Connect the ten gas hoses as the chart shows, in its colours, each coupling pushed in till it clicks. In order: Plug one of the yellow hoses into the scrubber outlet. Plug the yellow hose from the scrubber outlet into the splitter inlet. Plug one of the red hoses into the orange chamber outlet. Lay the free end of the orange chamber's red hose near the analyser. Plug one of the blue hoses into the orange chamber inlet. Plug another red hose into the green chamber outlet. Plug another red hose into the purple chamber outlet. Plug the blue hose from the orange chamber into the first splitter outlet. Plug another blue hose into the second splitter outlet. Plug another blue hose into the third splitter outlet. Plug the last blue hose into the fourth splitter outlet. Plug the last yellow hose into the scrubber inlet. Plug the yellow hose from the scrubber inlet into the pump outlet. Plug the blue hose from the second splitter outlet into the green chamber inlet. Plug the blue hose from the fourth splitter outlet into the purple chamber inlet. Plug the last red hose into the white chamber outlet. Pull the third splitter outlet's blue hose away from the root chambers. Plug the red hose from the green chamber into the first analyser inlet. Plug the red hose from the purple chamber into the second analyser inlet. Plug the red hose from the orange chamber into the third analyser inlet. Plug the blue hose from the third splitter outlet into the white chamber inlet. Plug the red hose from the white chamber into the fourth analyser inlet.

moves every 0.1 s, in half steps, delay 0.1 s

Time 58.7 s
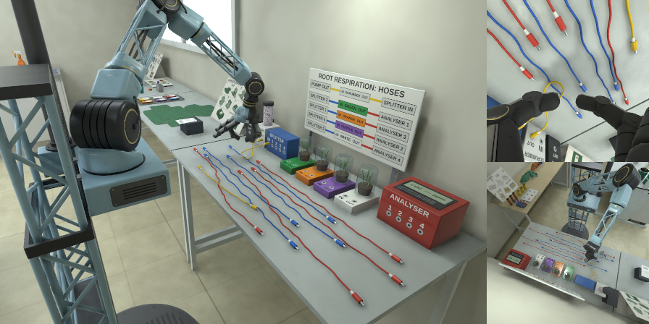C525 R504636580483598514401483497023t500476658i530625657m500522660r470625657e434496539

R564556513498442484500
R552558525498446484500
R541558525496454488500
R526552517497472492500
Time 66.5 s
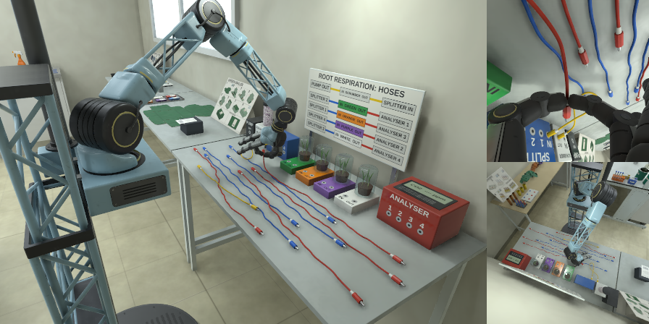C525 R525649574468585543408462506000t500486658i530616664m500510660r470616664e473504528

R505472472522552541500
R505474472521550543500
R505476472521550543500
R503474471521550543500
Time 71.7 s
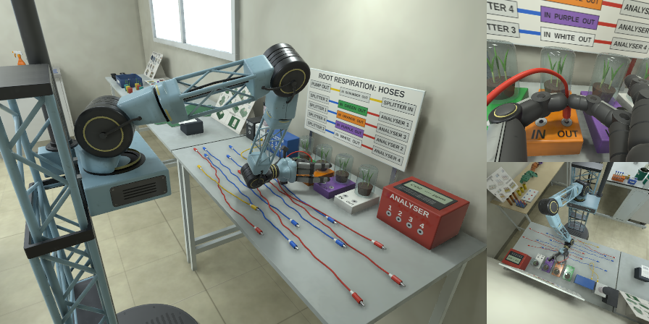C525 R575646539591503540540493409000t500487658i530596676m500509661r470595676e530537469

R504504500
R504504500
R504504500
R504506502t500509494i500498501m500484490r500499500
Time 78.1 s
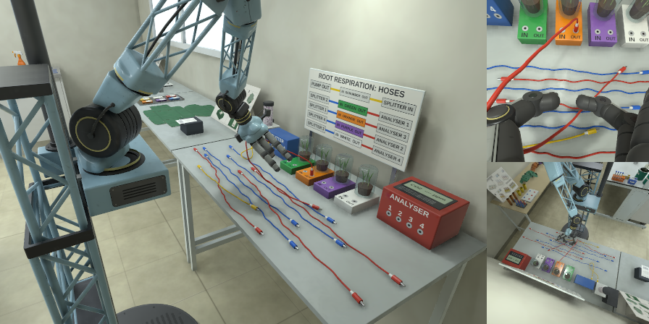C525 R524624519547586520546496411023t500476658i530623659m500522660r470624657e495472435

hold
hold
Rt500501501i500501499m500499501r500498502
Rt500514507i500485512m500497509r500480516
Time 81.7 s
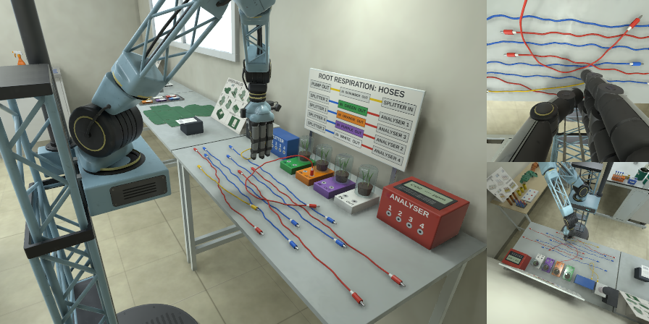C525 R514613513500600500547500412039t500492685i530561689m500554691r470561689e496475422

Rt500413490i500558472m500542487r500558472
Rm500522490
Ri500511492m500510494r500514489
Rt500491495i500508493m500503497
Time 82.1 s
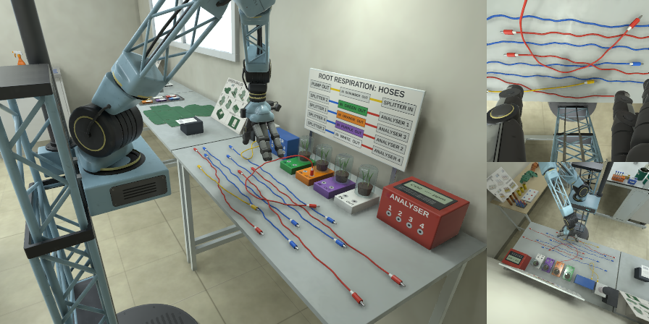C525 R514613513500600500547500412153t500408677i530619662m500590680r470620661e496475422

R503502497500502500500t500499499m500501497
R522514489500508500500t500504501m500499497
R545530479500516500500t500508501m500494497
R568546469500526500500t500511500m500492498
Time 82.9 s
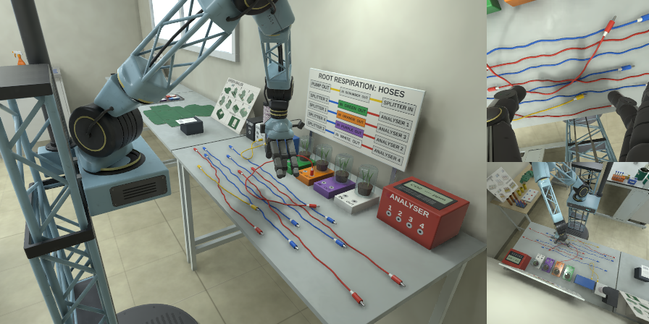C525 R536629503500600499519499402128t500422676i530621660m500573678r470625657e506485420

R593564458497532490500t500507499m500489500
R593562456496530488500t500507499m500489500
R591562457496528488500t500507499m500489500
R585562461496526490500t500508500m500488500
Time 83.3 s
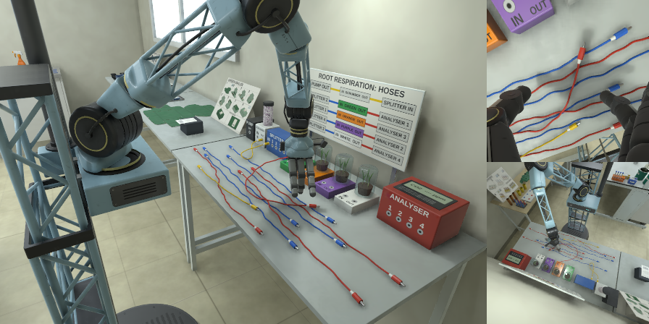C525 R556643493505600496496496400107t500430676i530621660m500560678r470625657e513494422

R574562467496522490500t500508500m500488500
R547556480497512492500t500509500m500488497
R517546494498504495500t500509500m500489492
R503526499t500510500m500489487
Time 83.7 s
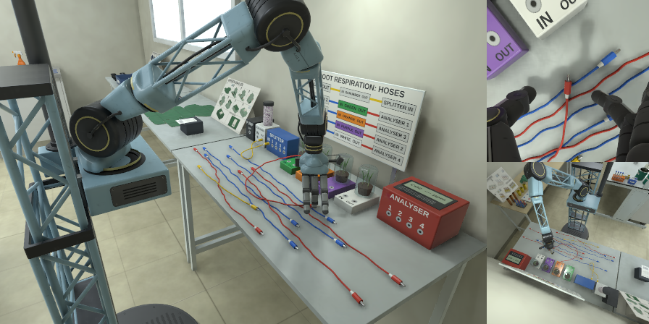C525 R567655488508599493486495401082t500439676i530621660m500544675r470625657e519502425

Rt500510500m500490485
Rt500509500m500490490
Rt500510496m500490495
R499500502t500511491m500490499
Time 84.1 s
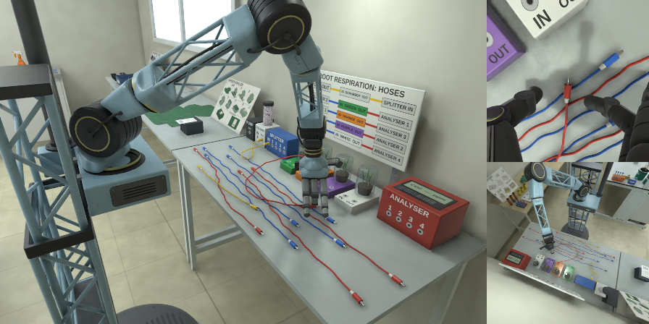C525 R567656488509599493486494401058t500450675i530621660m500531661r470625657e520503426

Rt500511486m500494500
Rt500510486m500495500
R499500502t500510490m500496500
Rt500508495
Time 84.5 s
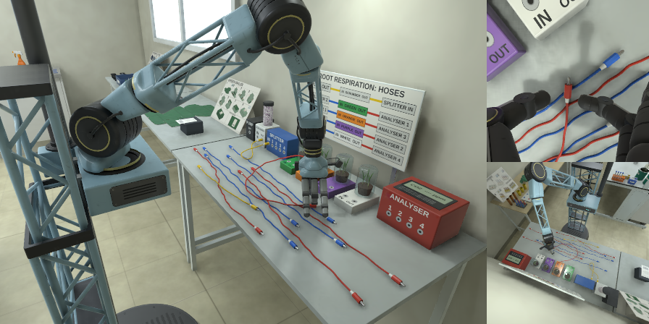C525 R566656489509599493486494401036t500465659i530621660m500524660r470625657e520503426

Rt500507499
Rt500506500
Rt500506501
R499504497500502500500t500501500m500498499
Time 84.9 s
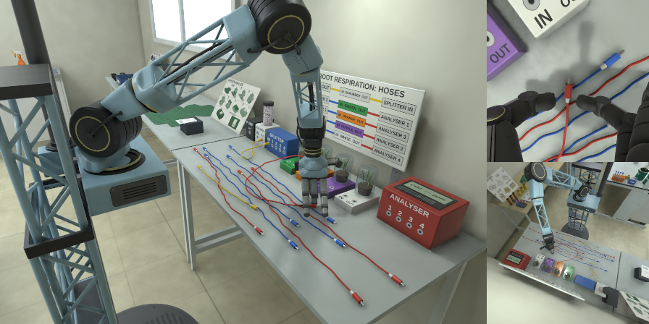C525 R566656489509599493486494401027t500472658i530621660m500522660r470625657e520503426

R496514494500506500500t500502499i500502498m500494498r500497503
R496520494500506500500t500502500i500504497m500499500r500500499
R498522495500504500500t500502500m500499500r500499500
R500520496500502500500t500503500m500503501r500501499
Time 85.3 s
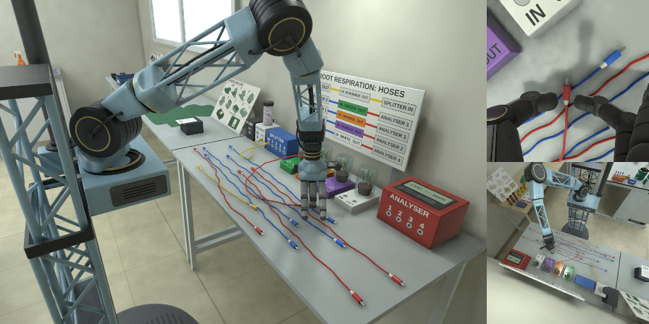C525 R566660488509599493483494402022t500474658i530623659m500519660r470621660e521504427

R499518497500502500500t500502500r500503497
R500512500r500503497
R499506502r500505496
hold
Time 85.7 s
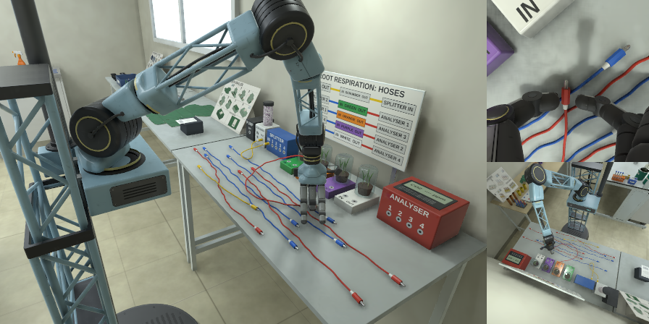C525 R566663488509599493482494402022t500476658i530625657m500521660r470620661e522506428

Rr500505496
Rt500504500m500497500
Rt500505500m500495500
Rt500505500
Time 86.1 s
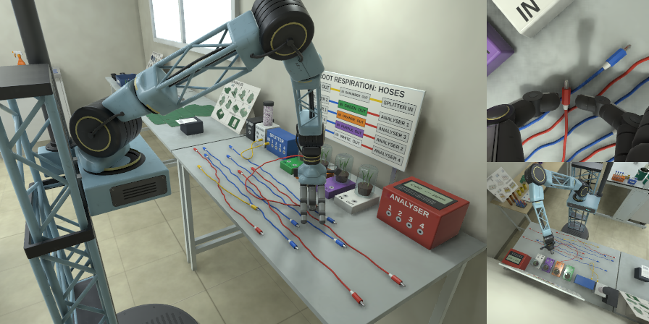C525 R566663488509599493482494402018t500478658i530625657m500519660r470624657e522506428

Rt500504500m500495500
Rt500503500m500495500
Rt500503500m500495500
Rt500504500m500495500
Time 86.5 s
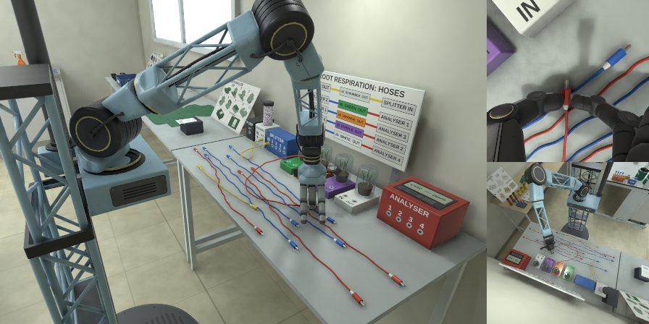C525 R566663488509599493482494402008t500482658i530625657m500513660r470625657e522506428

Rt500504500m500495500
Rt500500499m500499499
Rt500502498i500498502m500495497r500498501
Rt500504496i500493506m500491494r500494505
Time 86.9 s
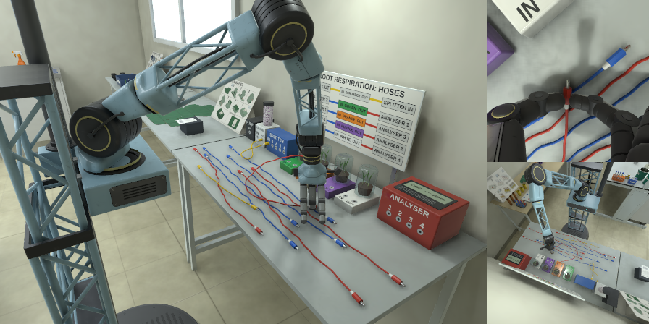C525 R566662488509599493482494402006t500483658i530624657m500512660r470624658e522506428

Rt500507496m500488493r500493506
R500498500i500492506r500492506
R500492500t500508496i500492506r500492506
R500484500i500492506r500492506
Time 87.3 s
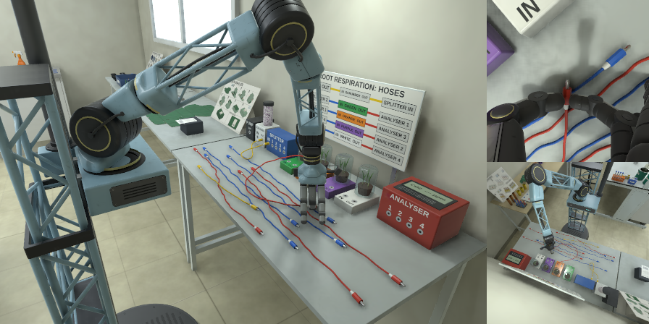C525 R566662488509599493482494402006t500483658i530615665m500512660r470615665e522506427

R500474500i500492505r500492505
R499468497i500492505r500492505
R499464497i500492505r500492505
R500470500i500492505r500492505
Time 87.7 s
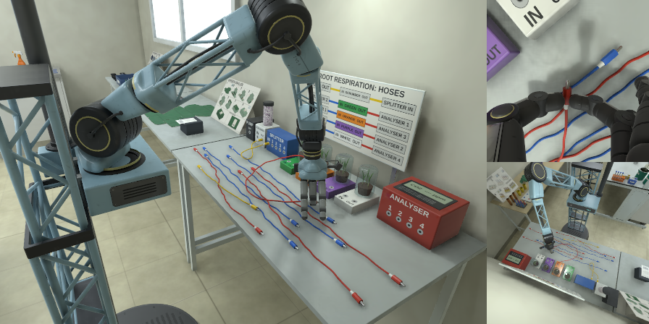C525 R566656487509599493482494402005t500483659i530606671m500512660r470605671e519501426

Ri500493504r500492504
hold
R500500500
Ri500498501r500497501
hold
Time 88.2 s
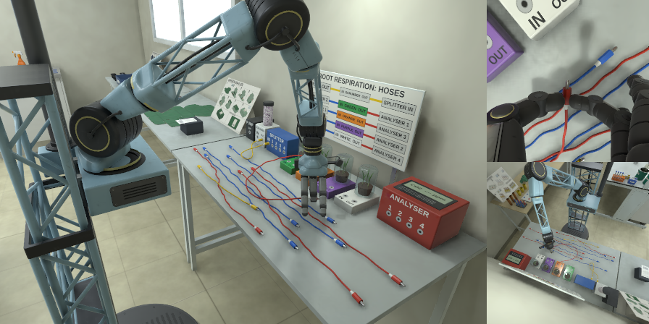C525 R566654488509599493482494402005t500483659i530598675m500512660r470596676e518501425

hold
R501500498
hold
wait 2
R509500493497508501500
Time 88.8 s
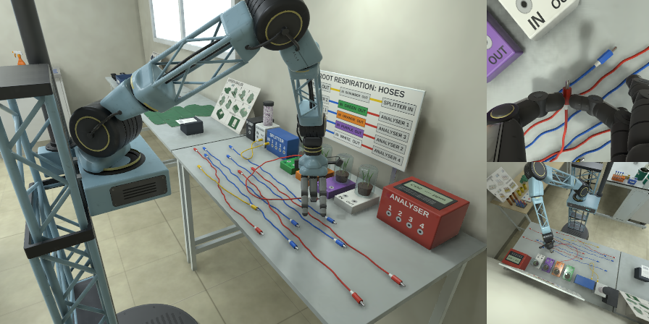C525 R566654487509599493482494402005t500483659i530598675m500512660r470595676e518501425

R522502489495516502500
R533504483492524503500
R541506478490532503500
R544506470490534503500
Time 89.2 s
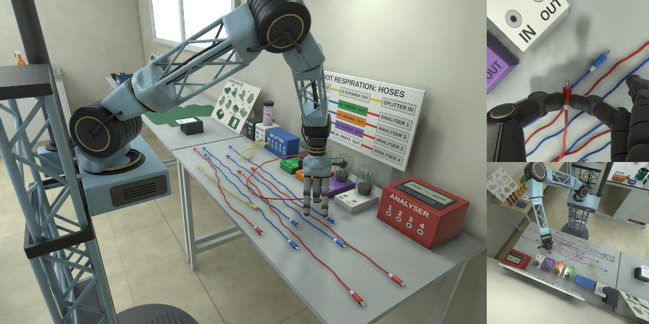C525 R571654484506599488469490406005t500483659i530598675m500512660r470595676e521504427

R545506462493534501500
R546506452497534501500
R545506447498534499500
R546506445499532497500
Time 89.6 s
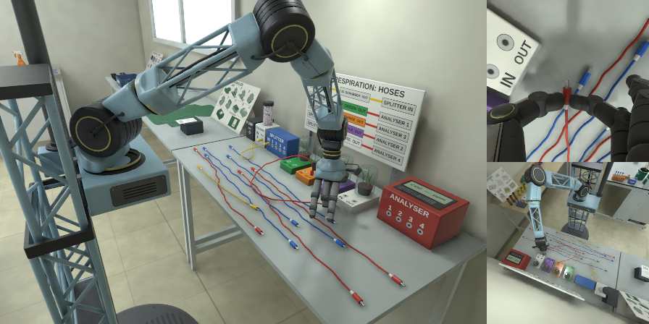C525 R580656475500599483446486417005t500483659i530598675m500512660r470595676e523509425

R546506450499528497500
R546502450500524500500
R549502449500518500500
R551502449500516500500
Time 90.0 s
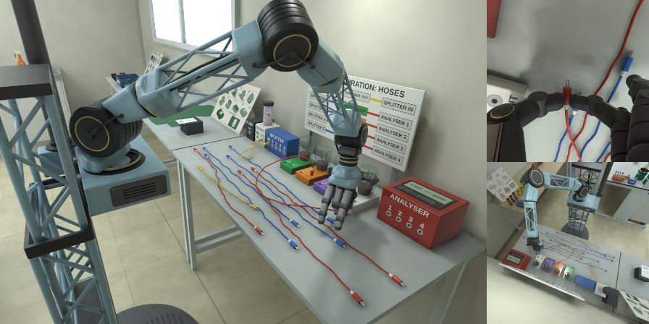C525 R590657465497598483430486430005t500483659i530598675m500512660r470595676e525513421

R551502449501516498500
R550500447501516498500
R546500445498516499500
R544502444498516499500
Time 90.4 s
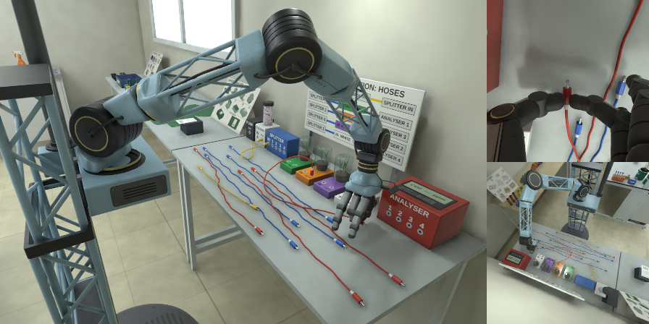C525 R601657454495599484423486438005t500483659i530598675m500512660r470595676e527519416

R541500441501518498500
R536500437501520498500
R536498437500522500500
R537500441500522500500
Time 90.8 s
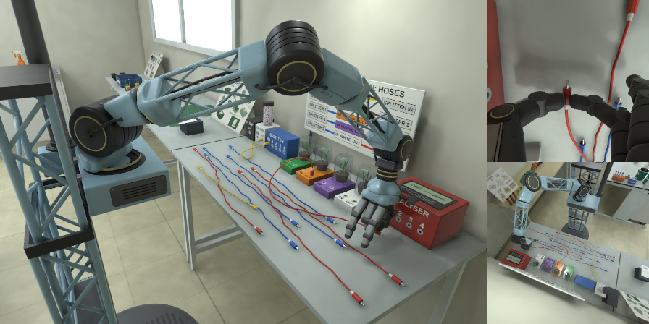C525 R609657441493599484415486450005t500483659i530598675m500512660r470595676e528524411

R535502441500520500500e504524489
R532500442499522497500
R527500448499524497500
R525502450500528500500
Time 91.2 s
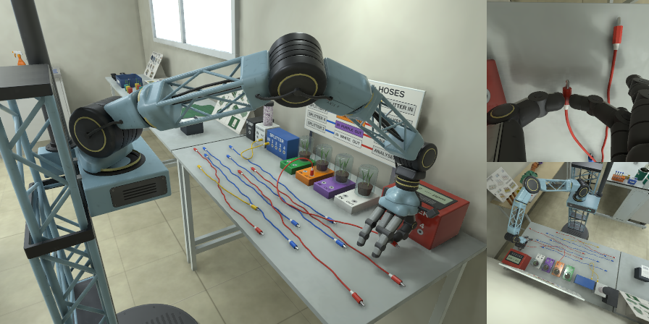C525 R616657429491599485408486464005t500483659i530598675m500512660r470595676e529529408

R523502449500530500500
R523502449498532499500
R520502450498532499500
R521504454500528500500
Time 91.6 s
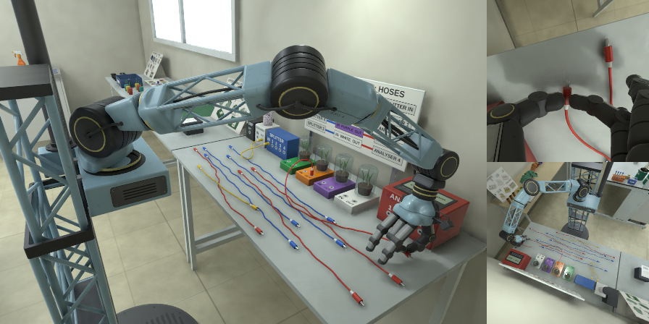C525 R621658418488598488402486486005t500483659i530598675m500512660r470595676e530536406

R518508462500524500500
R509516478498514499500
R503520493
R501514498
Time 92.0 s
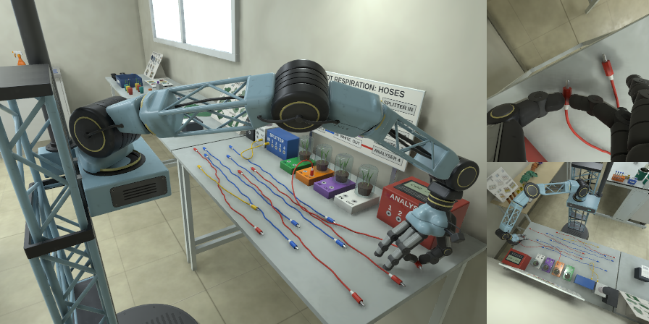C525 R624660411486598489401486500005t500483659i530598675m500512660r470595676e531541405

hold
R500500500
hold
hold
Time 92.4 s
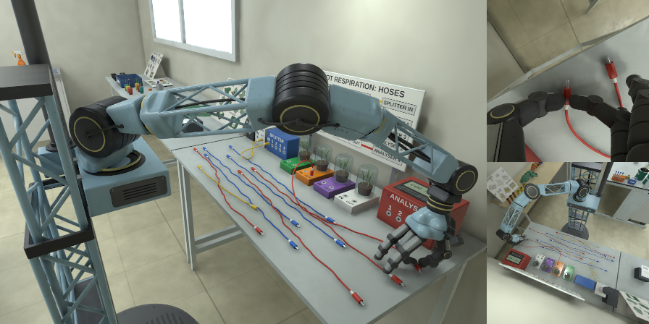C525 R624662411486598489401486500005t500483659i530598675m500512660r470595676e531542405

hold
R500500500
R500504500502500501500
R499506502
R499508502
